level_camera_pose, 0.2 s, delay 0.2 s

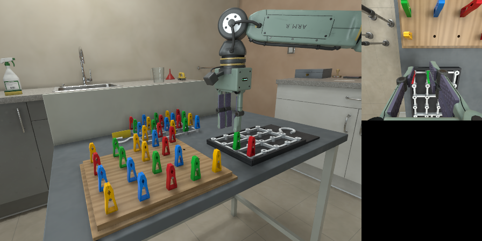R 133 157 516, 0 100 1, -50 0 86, 34. Camera 281, -1 27 96, 100 4 0
R533539379500600501450500586034

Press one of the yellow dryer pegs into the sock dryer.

R521542362500600500450500586034
